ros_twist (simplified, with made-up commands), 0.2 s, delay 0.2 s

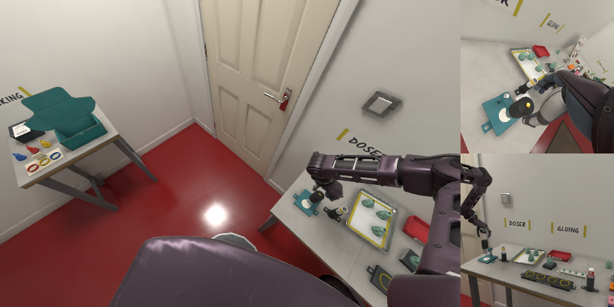R 431 -276 183, 0 0 -100, -4 -100 0, 54, tips 12 6 105, 20 73 106, 5 73 105, -8 33 55, -18 33 50. Base. Camera 118 19 785, 52 17 -84, 30 -95 0

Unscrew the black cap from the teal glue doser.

twist: {linear: {x: -0.008, y: -0.003, z: -0.083}, angular: {x: 0.01, y: 0.00, z: -0.61}}
gripper: {position: 0.054}
thumb: {thumb_x: 0.000, thumb_y: 0.000, thumb_z: 0.000}
index: {index_x: 0.000, index_y: 0.000, index_z: 0.000}
middle: {middle_x: 0.000, middle_y: 0.000, middle_z: 0.000}
ring: {ring_x: 0.000, ring_y: 0.000, ring_z: 0.000}
little: {little_x: 0.000, little_y: 0.000, little_z: 0.000}
cmd_vel: {linear: {x: 0.000, y: 0.000}, angular: {z: 0.00}}
